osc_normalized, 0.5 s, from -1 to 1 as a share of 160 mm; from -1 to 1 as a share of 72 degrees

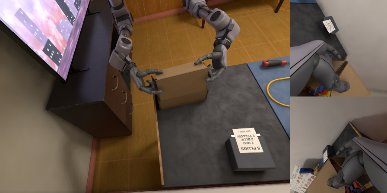R 451 -93 195, 29 96 -5, 83 -28 -48, 46, tips 15 4 124, 24 87 126, 5 44 74, -11 40 66, -27 38 59. L 452 89 196, 29 -95 -5, -83 -28 48, 46, tips 15 -4 124, 24 -87 126, 5 -44 74, -11 -40 66, -27 -37 59. Base. Camera 835 -107 700, -55 -9 -83, 15 97 -20

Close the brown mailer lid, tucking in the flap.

[-0.091, 0.059, -0.075, -0.010, -0.010, 0.004, 0.10, -0.005, 0.009, 0.000, 0.000, 0.000, 0.000, 0.000, -0.006, -0.002, 0.000, 0.000, 0.000, 0.000, 0.000, 0.000, -0.096, -0.057, -0.075, 0.011, -0.007, -0.006, 0.08, -0.002, -0.007, 0.006, 0.000, 0.000, 0.000, 0.000, 0.000, 0.000, 0.000, 0.000, 0.000, 0.000, 0.000, 0.000, 0.000, 0.000, 0.000]
